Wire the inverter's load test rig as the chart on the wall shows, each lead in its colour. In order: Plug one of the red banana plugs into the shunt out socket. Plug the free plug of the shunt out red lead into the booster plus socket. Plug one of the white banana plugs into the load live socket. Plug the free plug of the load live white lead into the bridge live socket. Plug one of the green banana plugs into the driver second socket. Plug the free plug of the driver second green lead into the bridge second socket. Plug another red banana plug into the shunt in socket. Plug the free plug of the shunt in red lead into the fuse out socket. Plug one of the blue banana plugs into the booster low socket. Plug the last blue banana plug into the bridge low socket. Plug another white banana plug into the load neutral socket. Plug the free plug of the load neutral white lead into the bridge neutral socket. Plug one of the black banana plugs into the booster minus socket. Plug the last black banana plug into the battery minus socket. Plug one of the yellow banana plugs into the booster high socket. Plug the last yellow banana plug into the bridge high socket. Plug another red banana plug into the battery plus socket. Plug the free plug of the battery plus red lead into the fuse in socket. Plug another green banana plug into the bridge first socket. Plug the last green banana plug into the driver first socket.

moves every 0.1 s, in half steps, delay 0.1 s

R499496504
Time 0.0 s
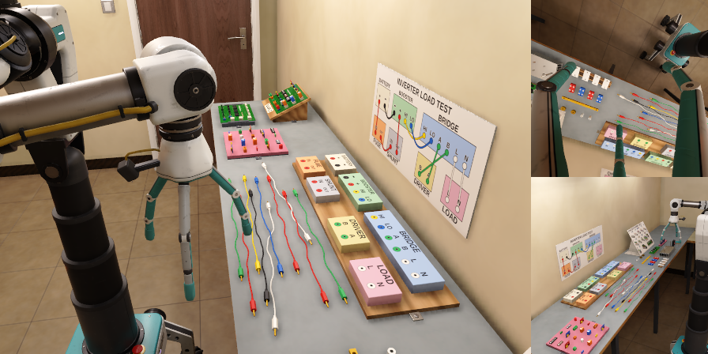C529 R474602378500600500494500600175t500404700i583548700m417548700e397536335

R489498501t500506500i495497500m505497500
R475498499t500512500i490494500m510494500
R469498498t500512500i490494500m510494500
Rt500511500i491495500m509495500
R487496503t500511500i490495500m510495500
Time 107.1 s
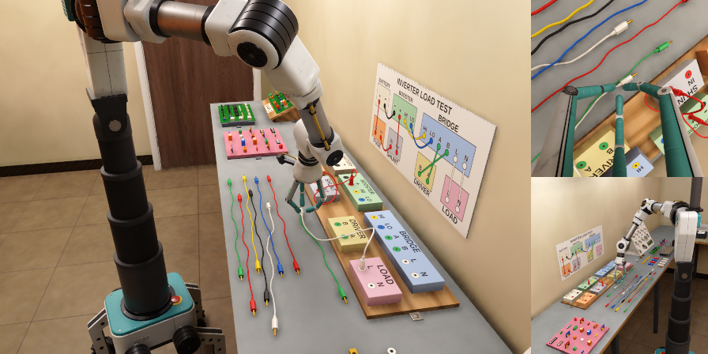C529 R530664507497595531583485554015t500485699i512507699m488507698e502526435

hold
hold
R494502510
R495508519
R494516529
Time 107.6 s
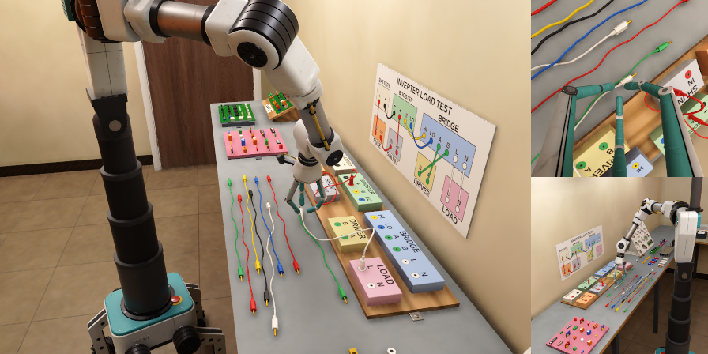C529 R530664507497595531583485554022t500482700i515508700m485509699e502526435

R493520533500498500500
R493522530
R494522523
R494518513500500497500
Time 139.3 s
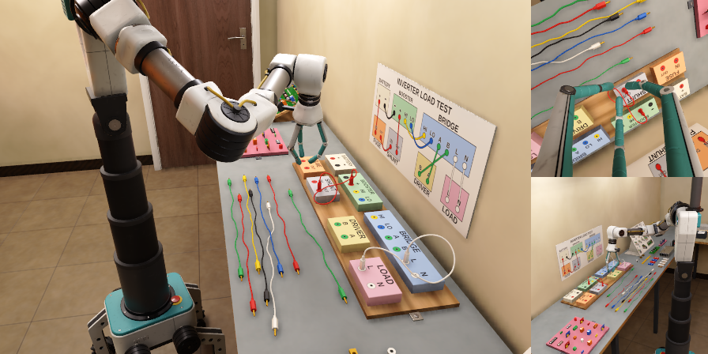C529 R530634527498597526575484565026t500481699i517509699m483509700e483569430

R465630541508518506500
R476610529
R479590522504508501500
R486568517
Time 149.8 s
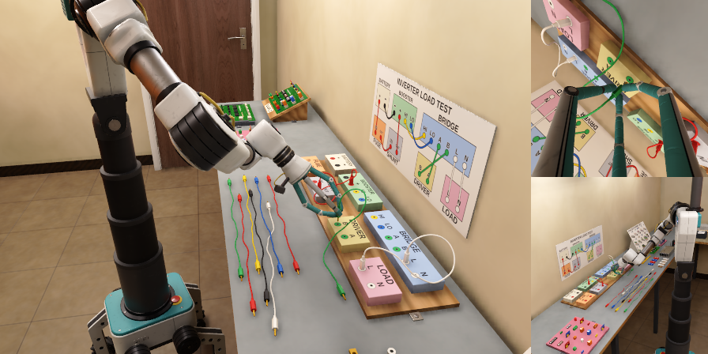C529 R552654485568571482489534593012t500487698i511505698m490505698e474569420

R499510502
R503510503
R502510501
R499508502502500501500
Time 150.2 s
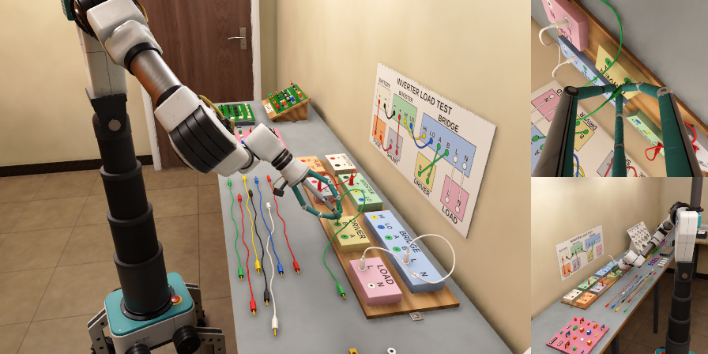C529 R551656486570569481490536593012t500487698i511505698m490505698e474571421

R498502499504500514500
R503498497508500528500
R507492498509500539500
R508490499511500546500
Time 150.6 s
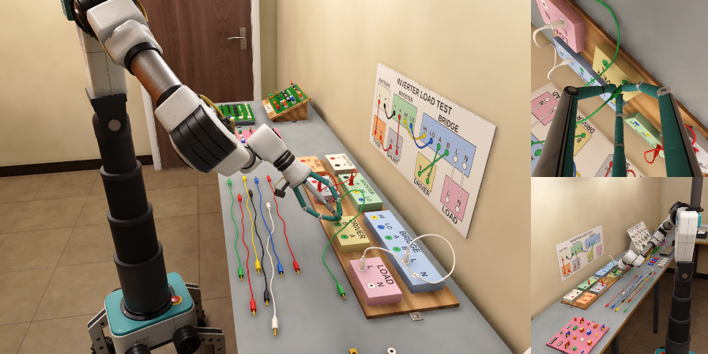C529 R552658485566573482489534593011t500487698i511505697m490505698e474570421

R508490499513500547500i495497498
R508490499514500548500
R508490499514500548500i497498499
R508492499513500547500
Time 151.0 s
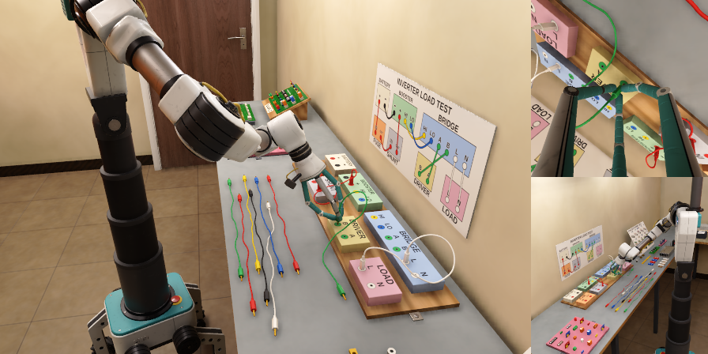C529 R552658485549586486482526595010t500487698i509504697m490505698e478563420

R504492501510500535500i498498499
R500494503506500521500t500505499i496497499m506496498
hold
Rm505495498
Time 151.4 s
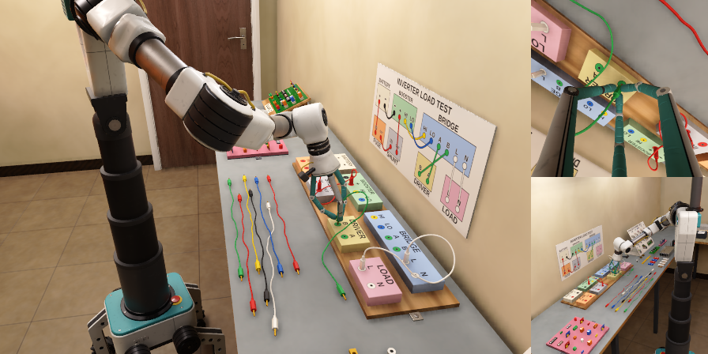C529 R552658486528596493478514596009t500487698i509504697m491504698e481559420

hold
Ri497498499
Rt499507498i494497498m508493497
R497498500t499514495i485492494m517488492
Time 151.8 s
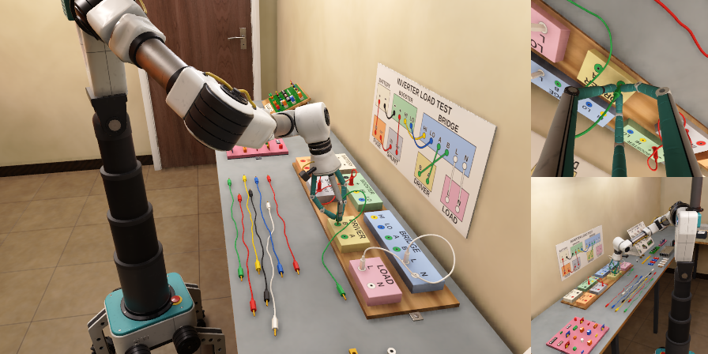C529 R552658486526596493477513596008t500487699i509503697m491504698e481559421

R497502500t499520492i478488489m523484487
R497506500m523484487
R496512502i479488490
R496522502t499519493i480488490
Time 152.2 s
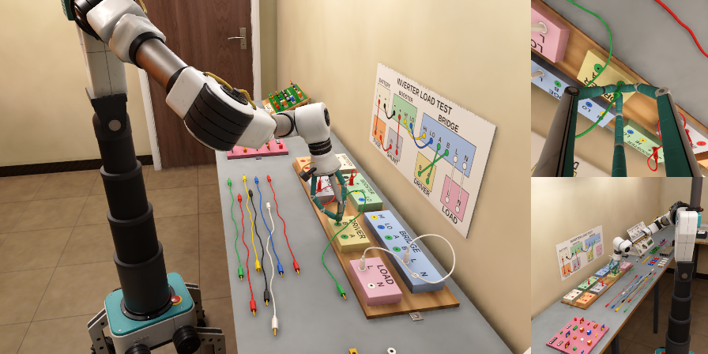C529 R552658486526596493477513596006t500488698i507503696m492504698e481559421

R496530502t499522491i476486488m527482485
R497532500t499525489i473484485m531480482
R496532499t499529487i470482483m534478479
Rt499529487
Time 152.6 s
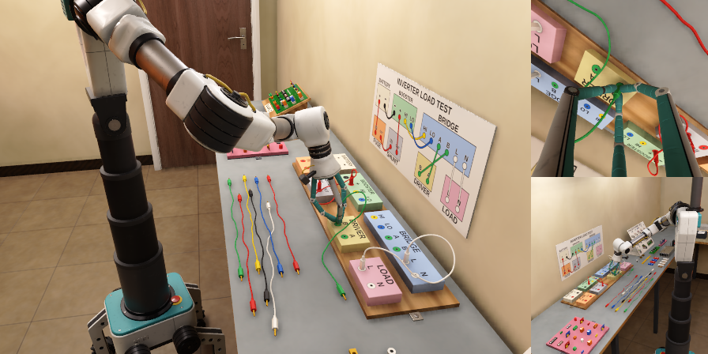C529 R552661486527596493477514596005t500488698i507503696m492503698e481561422

Ri468483483m535481480
hold
R497520500
hold
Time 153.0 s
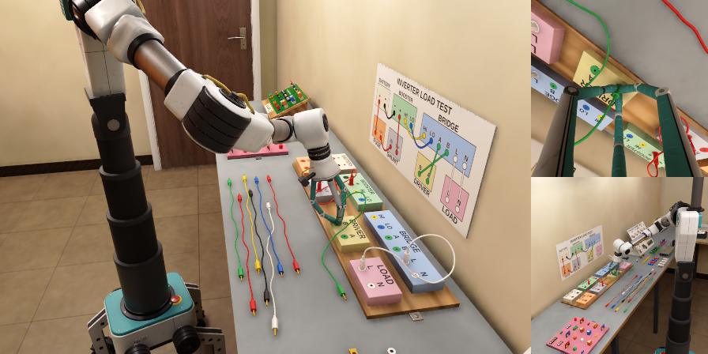C529 R552661486527596493478514596005t500488697i506502695m492503697e481562422

hold
R497512500t500522491i476487488m527486486
R497502500t500508497i491495497m510495496
R497498500t500499500i500500501m500500501
R497494500t500499500i501501500m499501500
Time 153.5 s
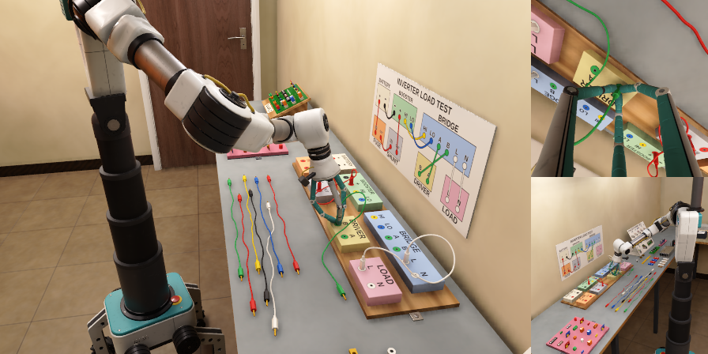C529 R552661486527596493477514596007t500487697i507503695m491503697e481561422

Rt500499500i501501500m499501500
Rt500499500i502501500m499501500
Rt500499500m499501500
Rt500499500
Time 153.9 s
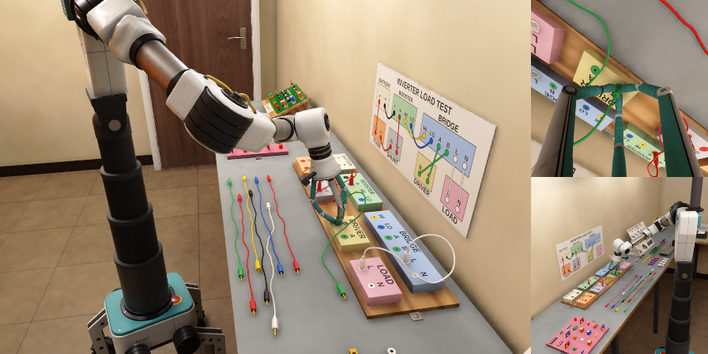C529 R552661486526596493477513596011t500485698i509504696m490504698e481561422

hold
Rt500501500
R496492499t500500501i502502501m496502500
R496474499t500498501i504504502m495503501
R495448496t500497501i505504503m496504501
R497412495t500497501i505503502m497503501
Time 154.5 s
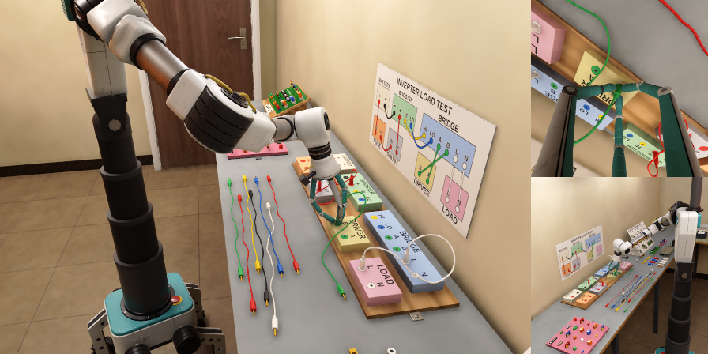C529 R552661486526596493477513596014t500485698i511505696m487506698e481561421

R496382486500498500500
R494362464499494504500i502501501
R490360437501490508500t500499500
R484386398501488511500
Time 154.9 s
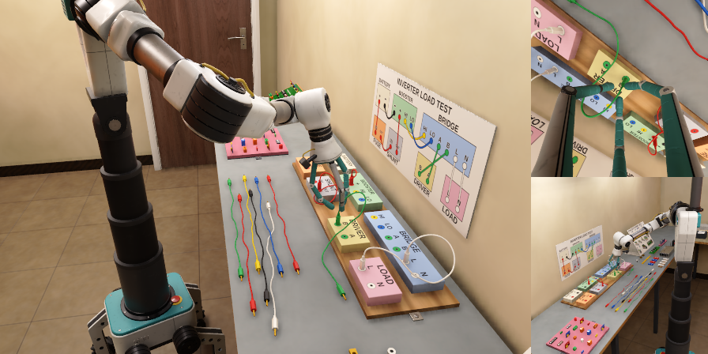C529 R552645483526596493477513596024t500481699i516509699m483509699e481552416

R478422367501486514500
R476472347502484517500
R477514343503482518500
R480560358502480520500
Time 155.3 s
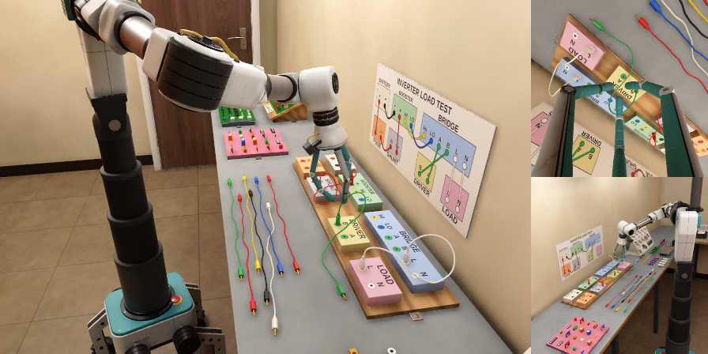C529 R549631466520598495469511594025t500481699i517509700m483509699e474534405

R483594379503478521500
R487614409502476523500
R491616435503476521500
R495602456502480517500
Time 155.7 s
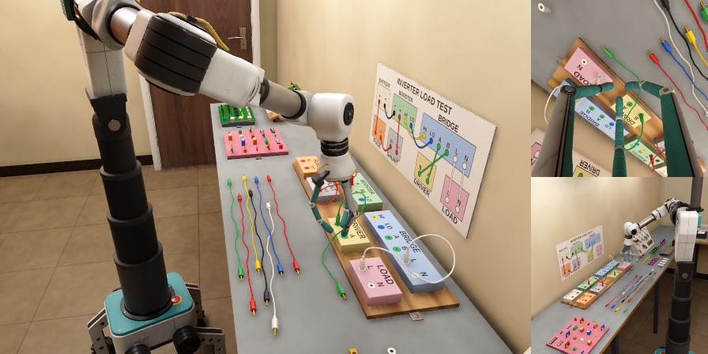C529 R546643446510600499457505590025t500481699i517509700m483509699e470529402

R494584469500484513500
R495564478
R493550484499494504500
R493536489
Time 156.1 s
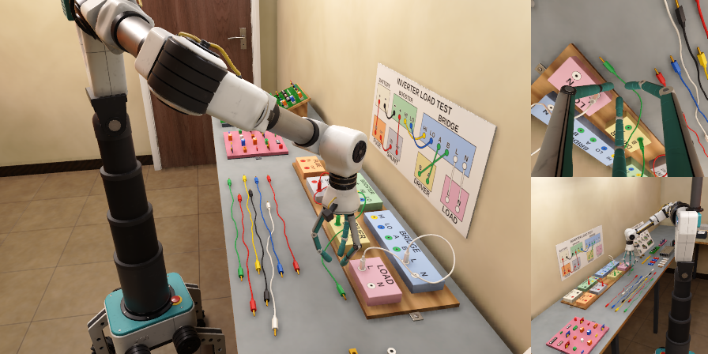C529 R545658439501600500449500586025t500481699i517509700m483509699e473537405

R496526492
hold
hold
R497500500
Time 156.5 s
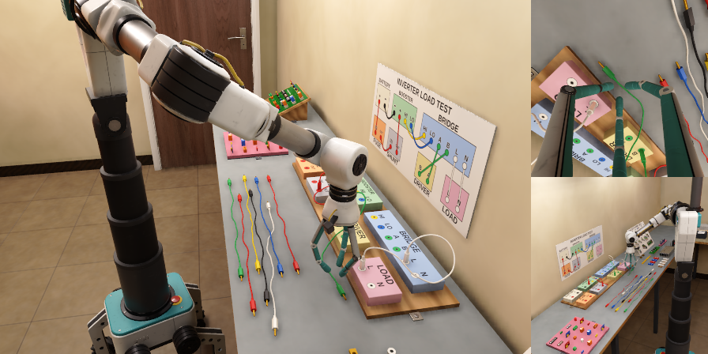C529 R545663438500600500447500585025t500481699i517509700m483509699e473540406

hold
hold
Rt500502500i496498499m502499500
Rt500510497i486493495m512493496
Rt500503499i496498499m503499499
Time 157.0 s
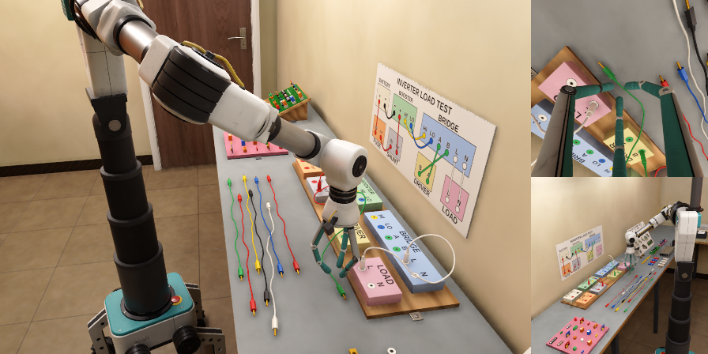C529 R545664438500600500448500585023t500482699i515508699m484509699e473540406

Rt500499501i503502501m498501501
Rt500495502
hold
hold
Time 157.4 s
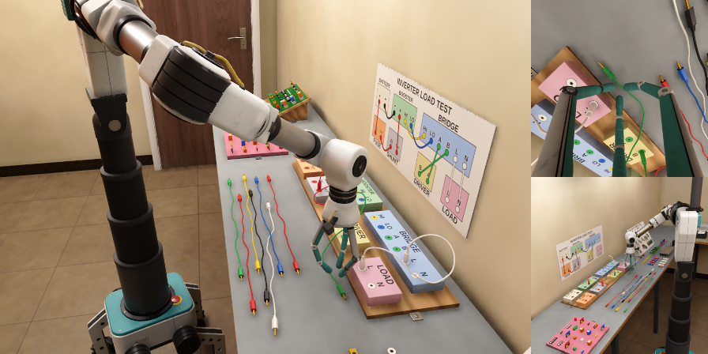C529 R545664438500600500448500585021t500483699i514508699m485508699e473540406

R501500493
R506506487500498500500
R508512481500496500500
R508518481
R507520485
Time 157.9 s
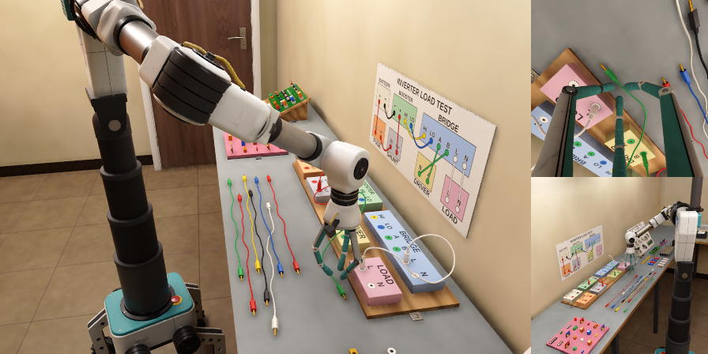C529 R545665436500600500447500585022t500483700i515509699m485509699e474541406

R503520490500498500500e508518512
R501518496e513512513
R500514497e509512511
hold
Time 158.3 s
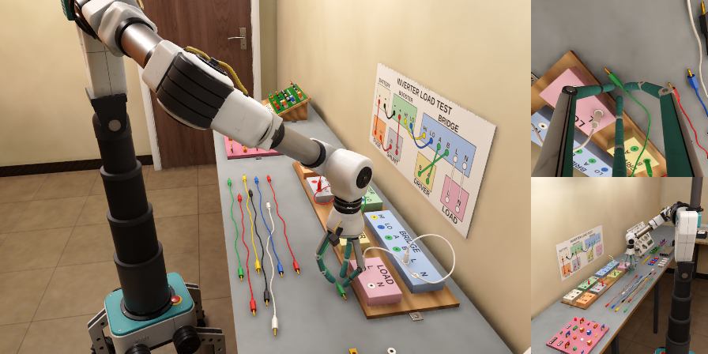C529 R547668434500600500446500584022t500483700i515509699m485509699e475543408

R497506500
R492502501
R487500500
R478498498
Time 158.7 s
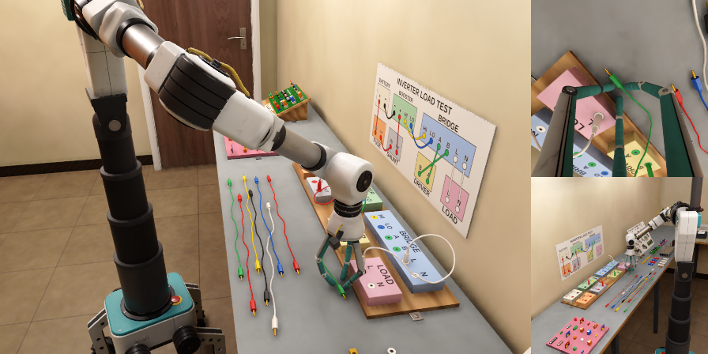C529 R547670434500600500446500584022t500483700i515509699m485509699e475544408

R474496497
R473496495
R475496495
hold
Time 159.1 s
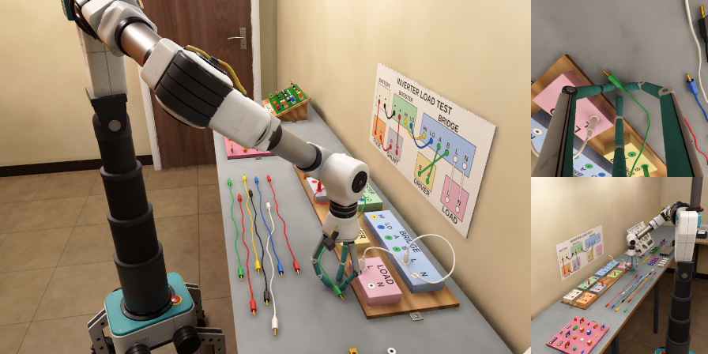C529 R544670433500600500446500584022t500482700i515509699m485509699e474542407

R490498499
hold
hold
R496478502497504497500
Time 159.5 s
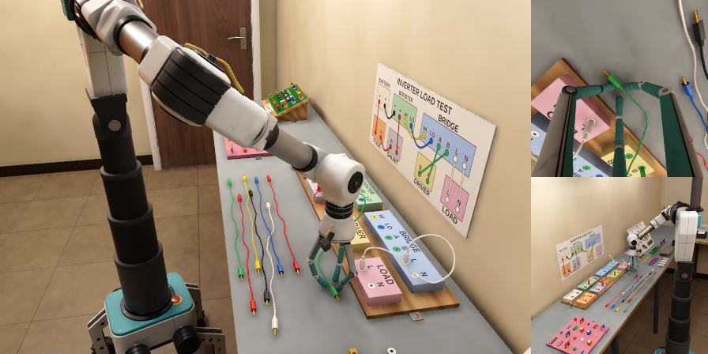C529 R542671433500600500446500584022t500482700i515509699m485509699e473541406

R496460505493512496500
R495450506482528493500
R494454510474544491500
R495464512465556489500
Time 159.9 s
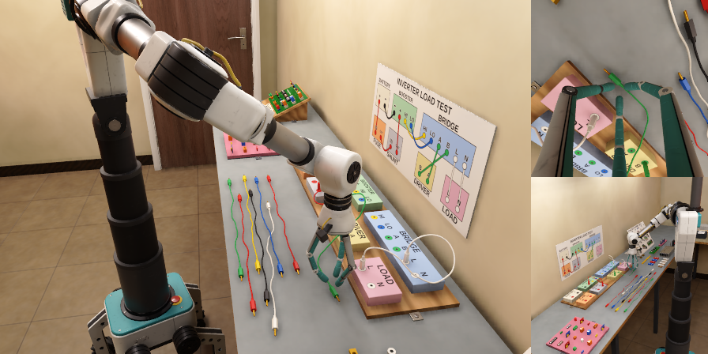C529 R542667433501600497450503587022t500482700i515509699m485509699e472539405

R498474514462562486500
R497486519465556486500
R495498522471546488500
R495506519481530492500
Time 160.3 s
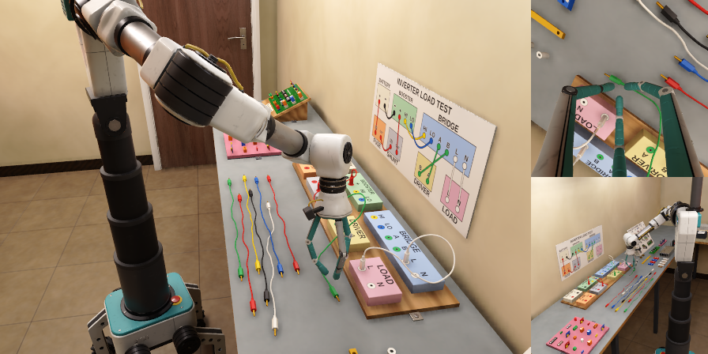C529 R542662433503597478479522595022t500482700i515509699m485509699e474542407

R496512515490516497500
R495510509
hold
hold
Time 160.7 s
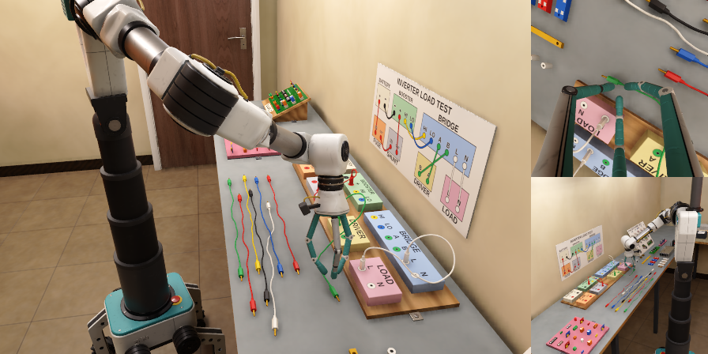C529 R541664435503595469492531595022t500482700i515509699m485509699e476547410

hold
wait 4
R496502492500492500500
R497508482500484500500
R496514473500474500500
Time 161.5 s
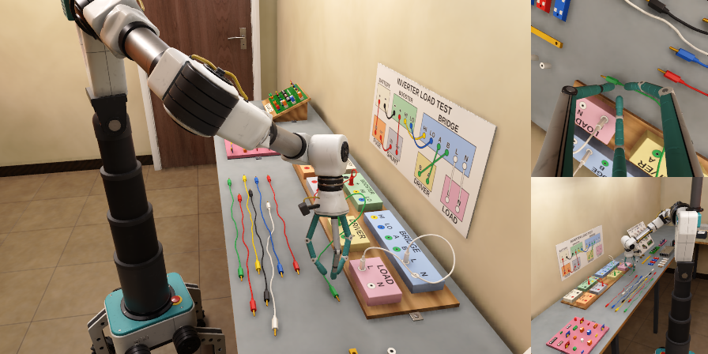C529 R541664435503595469491531595022t500482700i515509699m485509699e476547410

R497518469501470498500
R496522473501474498500
R497522479498480499500
R497518487
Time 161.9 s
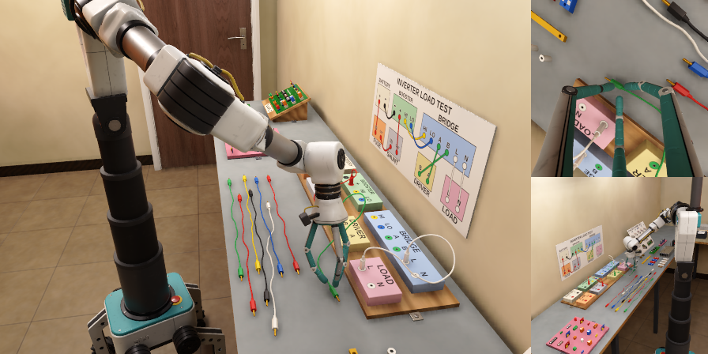C529 R541667432506595470480531593022t500482700i515509699m485509699e474546408

R497516495
R497514500
R498512499
R501506493501500498500
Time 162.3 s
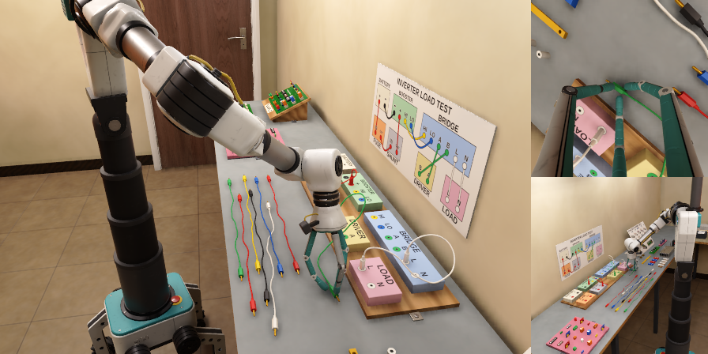C529 R542670429509595470474531591022t500482700i515509699m485509699e474547408

R500506487
R500506487
hold
hold
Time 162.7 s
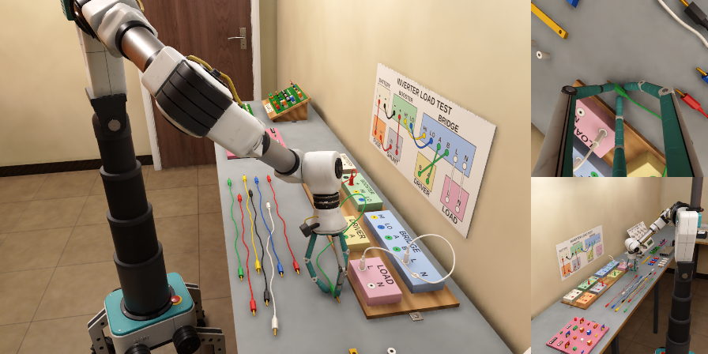C529 R542671428509595470474531591021t500483699i515509699m485509699e474547408

Rt500498501
hold
Rt500497501i501500500
R497504497497500500500i499499500m502499500
R497506497487500497500t500498501i497498500m504498500
R496508499474500494500
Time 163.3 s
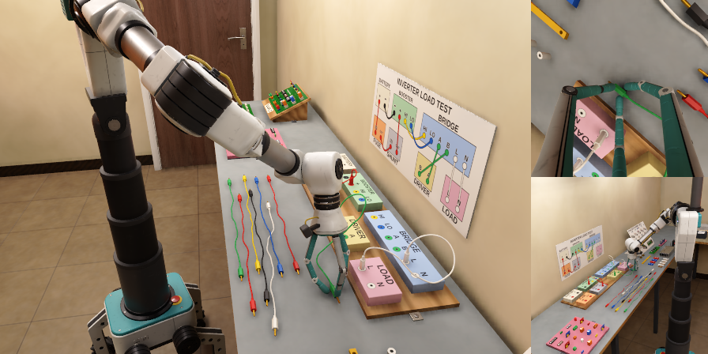C529 R542671428509595470474531591021t500484699i515509699m485509699e474547408

R497510500466500490500i497498501m504498501
R496510502464500491500i497499501m499501501
R498508499472502493500t500508498i493497498m507497498
Rt500515495i484493493m516492493
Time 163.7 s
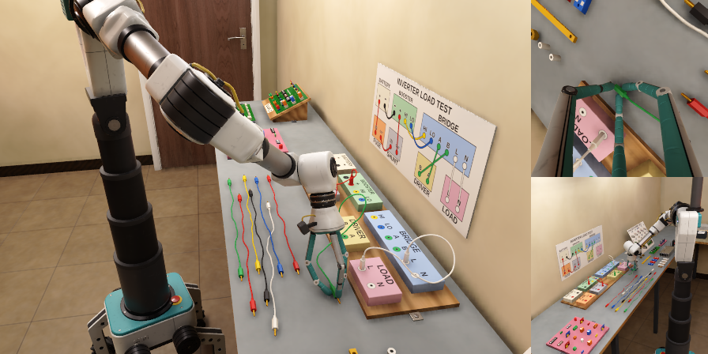C529 R542671427512590459475543587016t500482700i512505699m489505699e475552411

Rt500520492i476489489m525488489
Ri476489489m524488489
R496498499t500515494
R496492499t500514495i477488489
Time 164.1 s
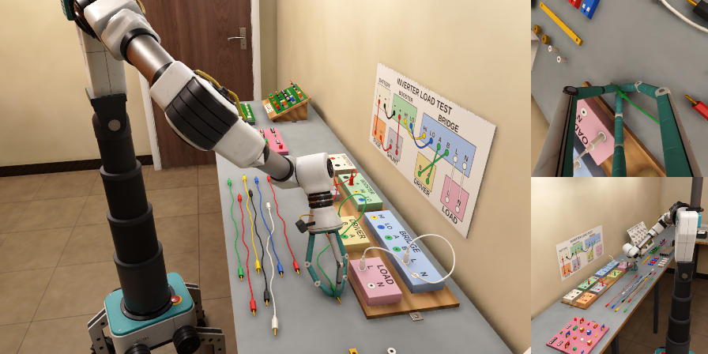C529 R543672426514586451477551582009t500488697i509504698m490504698e476556413

R496482499m524488489
R497472500
R497458500
R497452503
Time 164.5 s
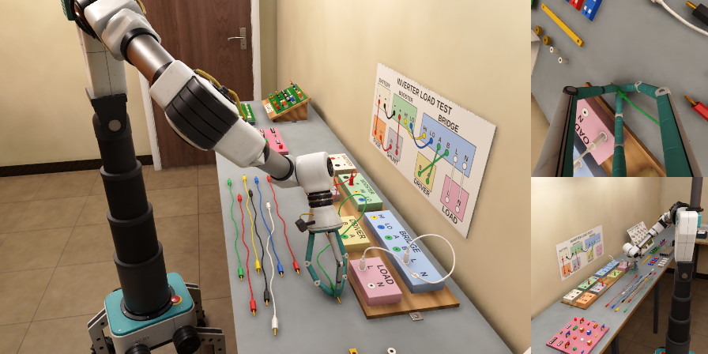C529 R542671426514586450476551582009t500488697i509504698m491504698e475554413

R497460503
Ri476489489m524489489
hold
hold
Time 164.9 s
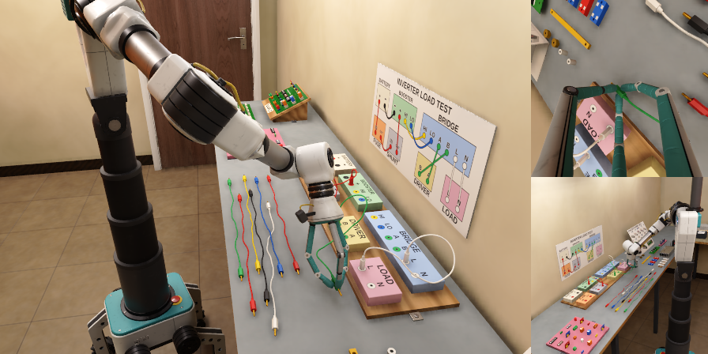C529 R542664426514586451477551582009t500488697i509504698m491504698e475551411

hold
R502472504t500512496i479491491m522490490
R506444508503502497500t500510497i482493492m520492492
R514404512509512492500t500508498i484494494m518493493
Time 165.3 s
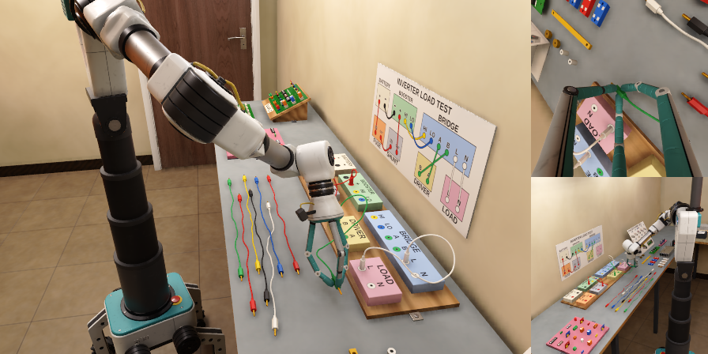C529 R543663426514586450477551582009t500488697i509504698m491504698e475551411

R517378514517524486500t500505499i485495494m516495494
R521360515526538478500t500504499i485496494
R526356516533546473500t500504499i486497495m515496495
R533364523537552471500t500503499
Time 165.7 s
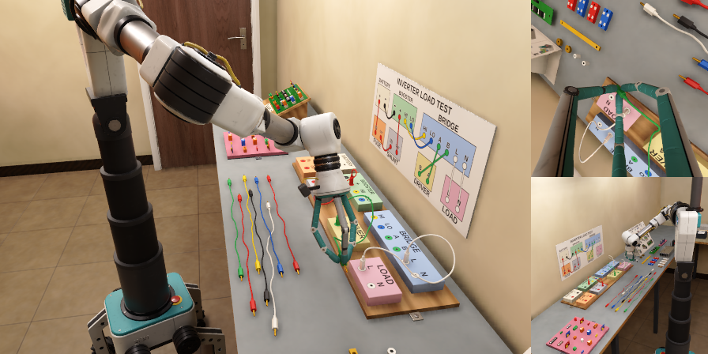C529 R545648428515588455488547588009t500489697i510504698m491505698e474541406

R542380530540554471500
R556406539541556469500
R565430547541556469500m516496494
R571454549540556468500t500502500
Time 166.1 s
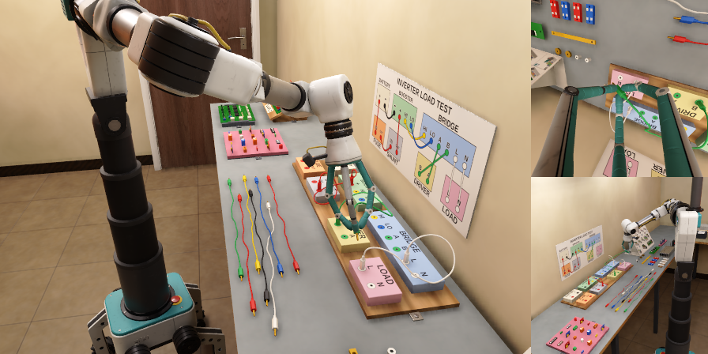C529 R552629433519593469520527594009t500489697i510505698m490505698e471529402

R571470552540554468500i486497495
R570484550540554468500
R566494549541554466500
R560502547541554466500
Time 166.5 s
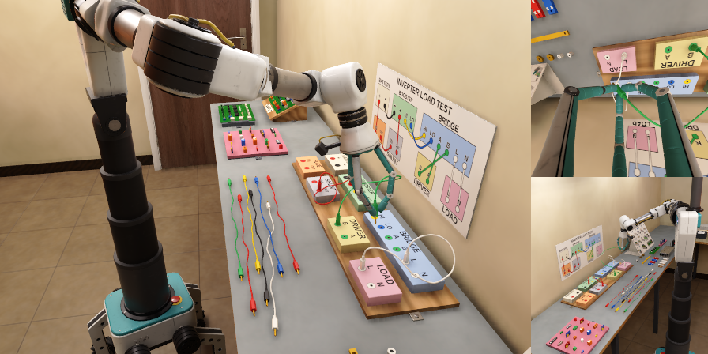C529 R566624442529594484553498585009t500488698i510505698m491505698e472529403

R557510545541554466500
R552518541541554466500i485498495
R546528538540556468500
R538538532540556468500t500502500e504530508
